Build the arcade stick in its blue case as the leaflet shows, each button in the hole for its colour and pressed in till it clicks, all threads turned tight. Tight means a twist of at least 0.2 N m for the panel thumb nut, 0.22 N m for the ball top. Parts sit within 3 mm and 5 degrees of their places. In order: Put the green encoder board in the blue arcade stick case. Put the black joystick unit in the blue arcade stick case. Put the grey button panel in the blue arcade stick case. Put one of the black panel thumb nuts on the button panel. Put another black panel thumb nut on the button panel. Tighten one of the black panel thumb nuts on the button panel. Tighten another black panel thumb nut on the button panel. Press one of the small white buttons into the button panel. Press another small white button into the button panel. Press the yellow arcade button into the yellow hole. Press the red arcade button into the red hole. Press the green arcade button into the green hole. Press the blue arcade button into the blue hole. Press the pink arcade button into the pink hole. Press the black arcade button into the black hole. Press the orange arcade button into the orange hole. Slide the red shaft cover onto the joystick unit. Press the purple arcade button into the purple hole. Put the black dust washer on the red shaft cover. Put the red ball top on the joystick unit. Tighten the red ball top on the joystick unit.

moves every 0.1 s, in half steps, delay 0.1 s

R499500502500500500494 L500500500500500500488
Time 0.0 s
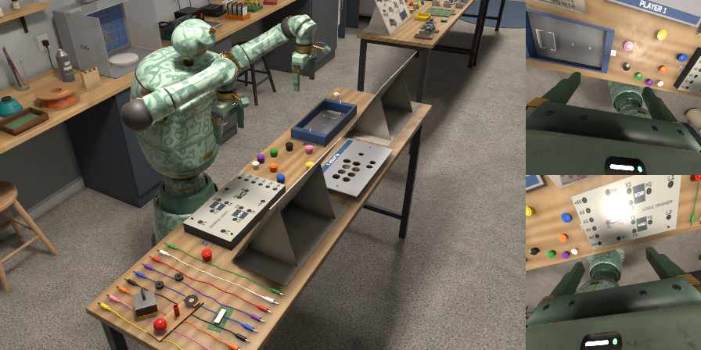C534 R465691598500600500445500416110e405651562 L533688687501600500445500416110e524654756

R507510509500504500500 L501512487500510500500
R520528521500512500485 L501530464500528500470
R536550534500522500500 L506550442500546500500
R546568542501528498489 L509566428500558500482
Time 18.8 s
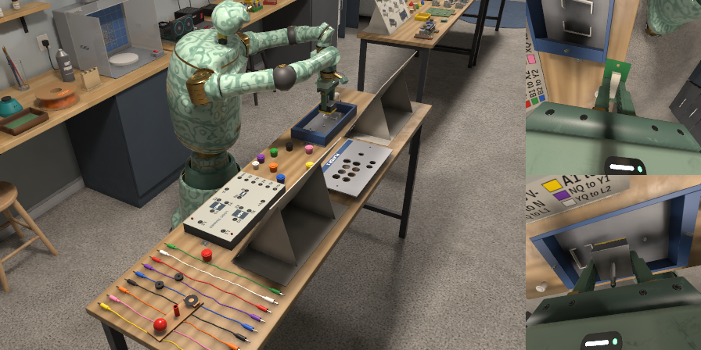C534 R561730726500600500445500416056e514672671 L561722779499600500417499555013e530689840

B506532515
B503518509
hold
hold
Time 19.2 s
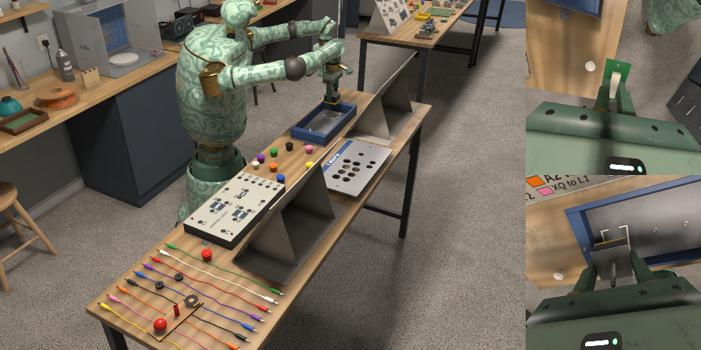C534 R568730745500600499449499414056e523672688 L565723798499600500414500552013e531689857

hold
hold
hold
hold
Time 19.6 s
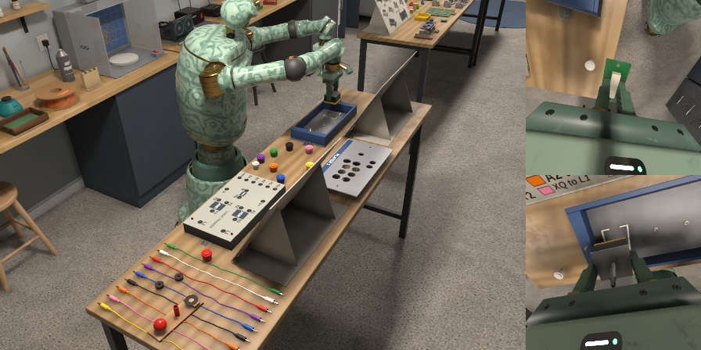C534 R568730745500600500449500414056e523672688 L565722798499600500414499551013e531689858

hold
hold
hold
R500522489500504500500
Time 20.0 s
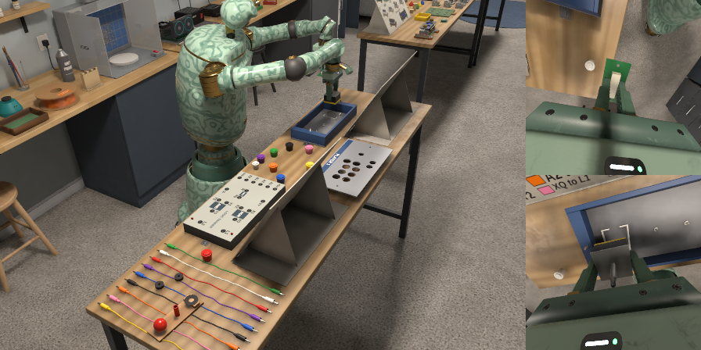C534 R568730745500600500449500414056e523672688 L565722798499600500414499551013e531689858

R500546478500506500500
R501558481500506500500
R500552489
R499530497
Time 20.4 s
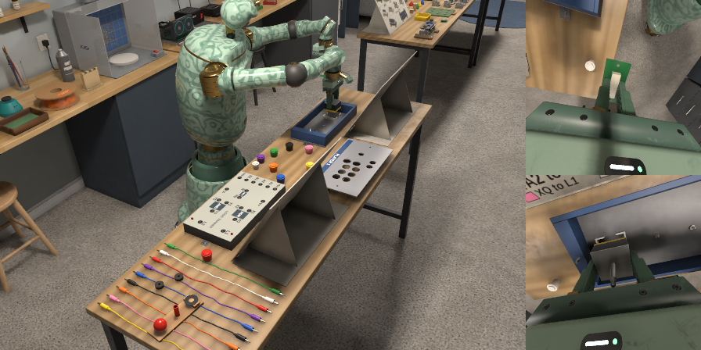C534 R568740741500600500446500416056e523677686 L565722798499600500414499551013e531689857

R498508499
hold
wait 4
R499498502
hold
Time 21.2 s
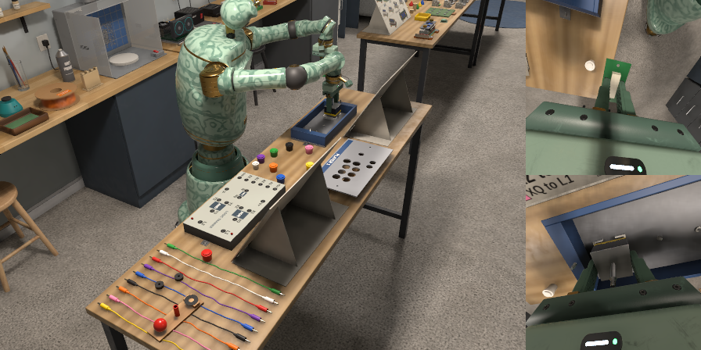C534 R568742741500600500446500416056e524679685 L565722798499600500414499551013e531689857

hold
hold
R497502503500498500500
R496506505500496500500
R497510503500496500500
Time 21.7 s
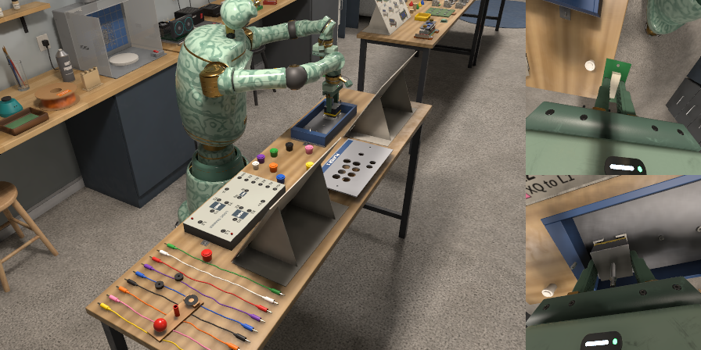C534 R568743742500600500447500415056e524680686 L565722798499600500414499551013e531689857

R497512501
R498512499
R498514499
R498520499
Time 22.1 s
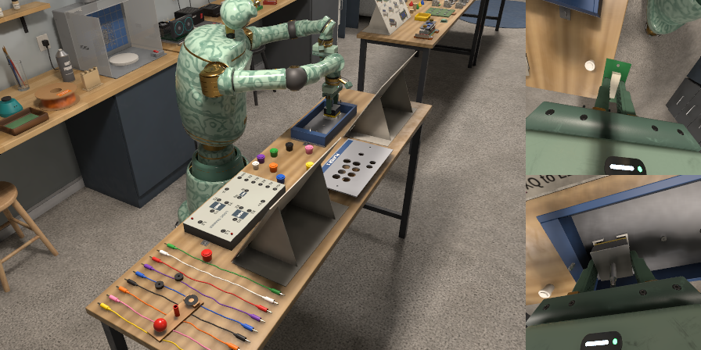C534 R568745742500600500448500415056e524681686 L565722798499600500414499551013e531689857

R497524501
hold
hold
R497512503
